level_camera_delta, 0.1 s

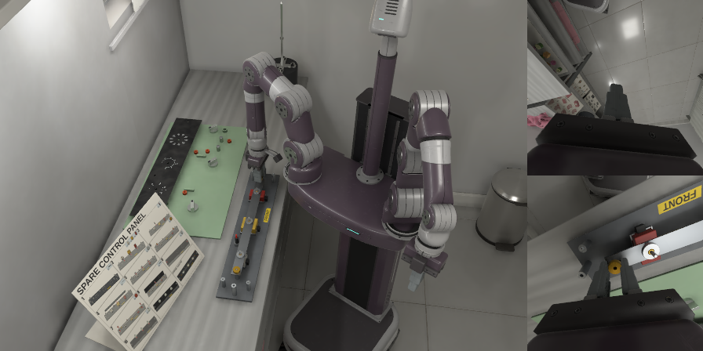R -61 1416 1471, 1 100 -1, -37 -1 -93, 22. L 352 1166 795, -14 98 -17, 78 0 -63, 0. Base. Camera 2309, -2 69 72, 100 3 0

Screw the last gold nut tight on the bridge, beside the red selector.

R500501501500558500494 L500500500 B500500500
